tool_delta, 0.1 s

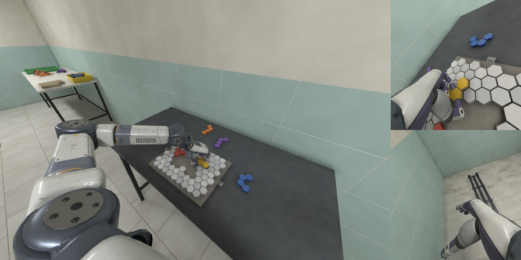R 596 261 -139, 52 64 57, 48 33 -81, 96, tips 15 -12 123, 21 106 124, 4 106 125, -13 107 122, -28 104 102. L 27 524 448, 0 100 0, -93 0 -36, 15, tips 17 -26 107, 17 -66 108, 6 -45 62, -10 -43 56, -22 -42 51. Base. Head 37 35. Camera 550, 0 58 81, 100 0 0

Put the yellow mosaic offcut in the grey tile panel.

R500500500 L500500504500500500485t500490495i502511494m500500500r500500500l501501501 B500500500
